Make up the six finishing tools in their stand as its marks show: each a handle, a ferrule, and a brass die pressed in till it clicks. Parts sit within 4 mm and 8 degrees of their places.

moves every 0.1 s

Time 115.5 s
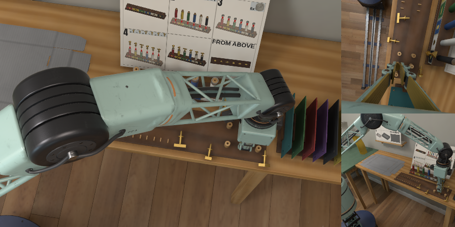C569 R549799345500600500516500599013e455652310

hold
hold
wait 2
R500493500
R500486502
R496478509
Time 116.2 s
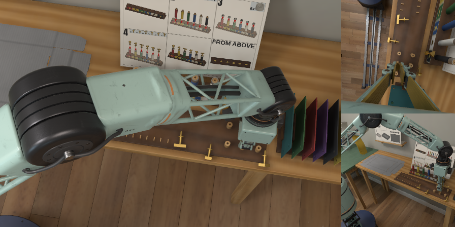C569 R549795345500600500516500599013e454651310

R490474520
R482471533
R478472543
R476473549
R476475549
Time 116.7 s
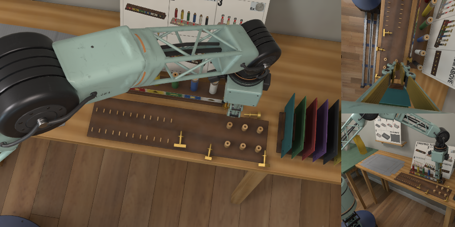C569 R539780367501600499516501599013e445643319

R477477546
R479480542
R483484536
R487491528
R491497519
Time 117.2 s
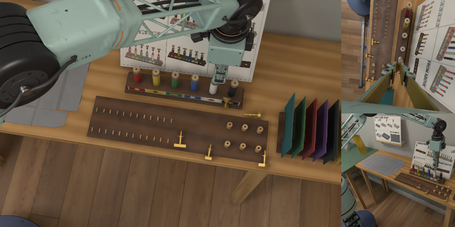C569 R529772386501600499516501599013e437641330

R494501511502500501500
R497502505
hold
hold
hold
